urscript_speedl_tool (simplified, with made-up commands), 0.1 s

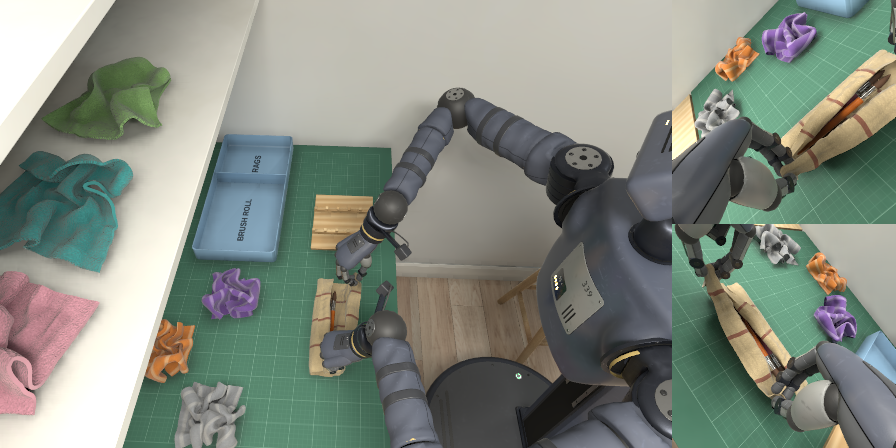R 52 980 626, 13 99 2, -93 13 -35, 0, tips 15 41 123, 23 56 124, 7 55 124, -11 42 58, -22 41 52. L 21 985 423, 14 99 0, 97 -14 -21, 2, tips 16 -40 123, 24 -57 125, 7 -56 124, -10 -42 58, -22 -42 52. Base. Camera 1840, 0 78 63, 100 0 0

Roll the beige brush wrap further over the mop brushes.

right: speedl(in_tool([-0.027, 0.045, -0.034, 0.11, 0.06, 0.07]), a=5)
right: rq_move(255)
right: set_thumb([0.000, 0.000, 0.000])
right: set_index([0.000, 0.000, 0.000])
right: set_middle([0.000, 0.000, 0.000])
right: set_ring([0.000, 0.000, 0.000])
right: set_little([0.000, 0.000, 0.000])
left: speedl(in_tool([-0.006, -0.024, -0.011, -0.06, 0.04, 0.00]), a=5)
left: rq_move(255)
left: set_thumb([0.000, 0.000, 0.000])
left: set_index([0.000, 0.000, 0.000])
left: set_middle([0.000, 0.000, 0.000])
left: set_ring([0.000, 0.000, 0.000])
left: set_little([0.000, 0.000, 0.000])
set_base([0.000, 0.000, 0.00])
